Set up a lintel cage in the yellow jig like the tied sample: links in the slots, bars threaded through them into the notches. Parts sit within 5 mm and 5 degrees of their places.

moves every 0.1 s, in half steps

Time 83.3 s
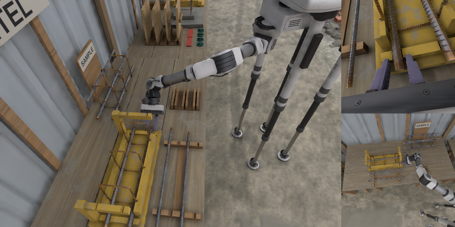C549 R456719416490564424401500513030e542642444

hold
R501494514
R505486528
R510474547
R516468556500500500497
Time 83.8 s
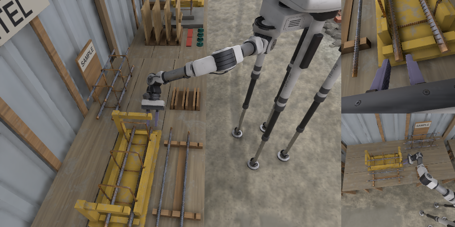C549 R458715423489564424401500513030e542639445

R527470551e513476495
R539474532502500500500e527488477
R555480505504500499500
R568482485506500499500
R578484474e572484449
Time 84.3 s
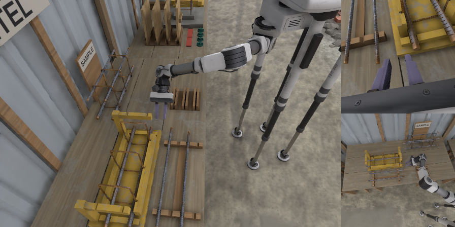C549 R471709426489566426401500514027e551633439

R578484474e572494451
R561486479
R540488486
R519494493
hold
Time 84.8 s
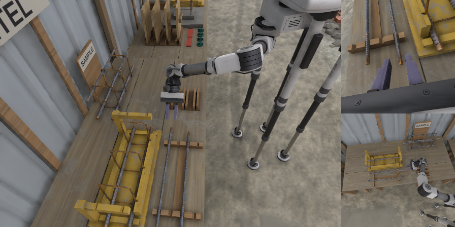C549 R483706422489566426401500514027e564630431

hold
hold
R499502486502500500500
R496506466
R493512438
R488516420
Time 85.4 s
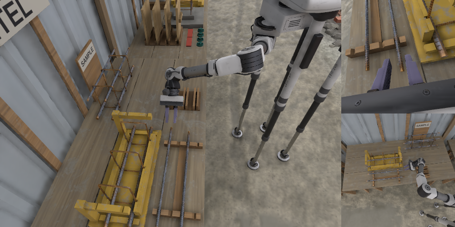C549 R482707416490567426401500514027e565631430

R488518404
R489518398500498500500
R488520396
R487522396500500500500
R489528398
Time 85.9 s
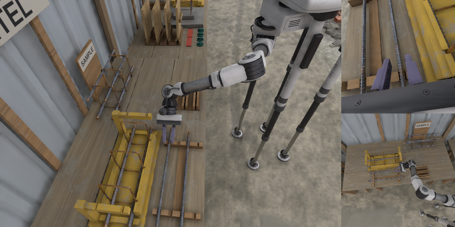C549 R478712392491567426401500513027e567639427

R488534404
R491538422
R491536440
R495528462
R496520476500500500500
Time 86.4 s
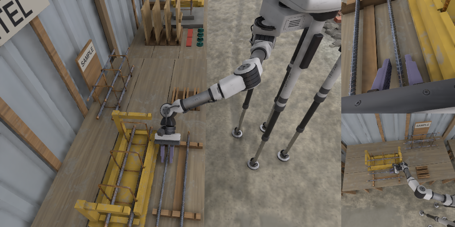C549 R476721371491567427401500513027e565648426

hold
R499502496
hold
R500500500500500500473
hold
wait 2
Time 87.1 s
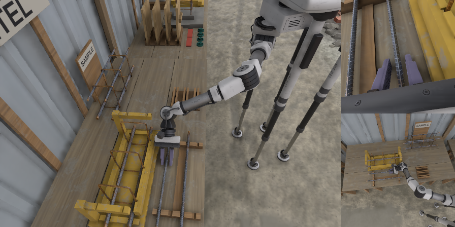C549 R475722370491567427401500513027e564650427

hold
hold
hold
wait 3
R502482501
R503462505
